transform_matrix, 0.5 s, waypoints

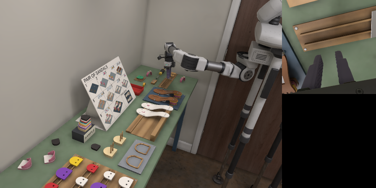R 722 -111 80, -15 1 -99, 0 -100 -1, 24. Base. Camera 373 1486 761, 29 -83 -47, -92 -38 11
matrix: 0.988 -0.001 -0.151 0.722 0.001 -1.000 0.014 -0.111 -0.151 -0.014 -0.988 0.080; gripper: 0.024
base: 0.000 0.000 0.000

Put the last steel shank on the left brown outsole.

matrix: 1.000 -0.009 -0.007 0.746 -0.009 -1.000 0.016 -0.207 -0.008 -0.016 -1.000 0.063
